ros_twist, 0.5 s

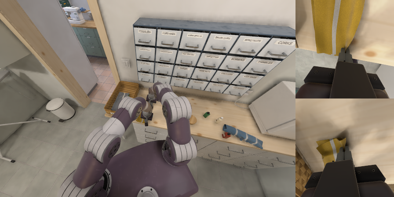R 538 -253 18, 11 1 -99, -55 -83 -7, 6. L 387 -150 18, 7 4 -100, -55 -83 -7, 3. Base. Head -20 52. Camera 14 -29 828, 58 -21 -78, -34 -94 0

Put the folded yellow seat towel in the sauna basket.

right_twist: {linear: {x: 0.006, y: 0.018, z: 0.122}, angular: {x: 0.01, y: -0.01, z: 0.00}}
right_gripper: {position: 0.003}
left_twist: {linear: {x: 0.009, y: 0.019, z: 0.120}, angular: {x: -0.01, y: -0.03, z: 0.00}}
left_gripper: {position: 0.000}
cmd_vel: {linear: {x: 0.000, y: 0.000}, angular: {z: 0.000}}
head: {pan: 0.00, tilt: 0.00}
